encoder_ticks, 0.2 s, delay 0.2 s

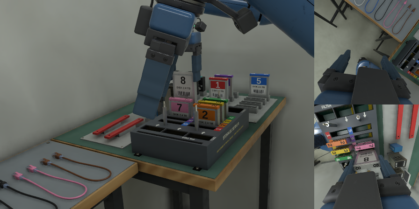R joints -17 34 69 0 -104 -73, 610 -59 165, 0 0 -100, 100 -1 0, 70. L joints 24 0 131 0 -111 0, 424 369 237, 31 14 -94, 41 -91 0, 94. Torso joints 830. Base. Camera 181 714 352, 54 -79 -29, -83 -55 -7
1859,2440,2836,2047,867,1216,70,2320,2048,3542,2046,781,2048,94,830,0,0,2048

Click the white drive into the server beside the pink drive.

1859,2433,2819,2046,894,1216,60,2320,2047,3544,2046,781,2048,94,830,0,0,2048
